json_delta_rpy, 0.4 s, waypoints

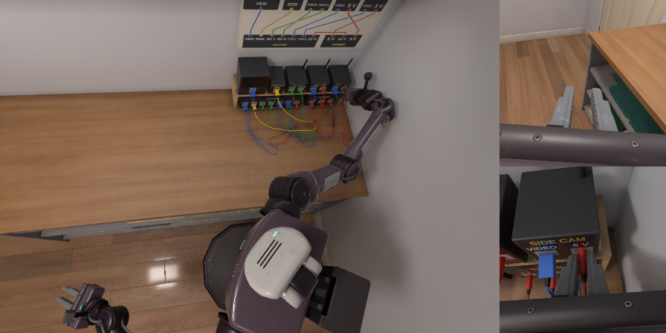R -52 -887 156, 35 -62 -71, -87 -49 0, 11. L 579 299 185, 90 8 -42, 9 -100 0, 21. Base. Camera 200 20 1149, 2 -34 -94, -92 -38 12

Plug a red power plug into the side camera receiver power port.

{"right": {"position": {"x": -1.0, "y": 2.0, "z": 1.3}, "rotation": {"roll": 0.0, "pitch": 0.0, "yaw": 0.1}, "grip": 0.21}, "left": {"position": {"x": -0.2, "y": 0.7, "z": -0.2}}, "base": {"forward": 0.0, "left": 0.2, "turn_left": 0.0}}
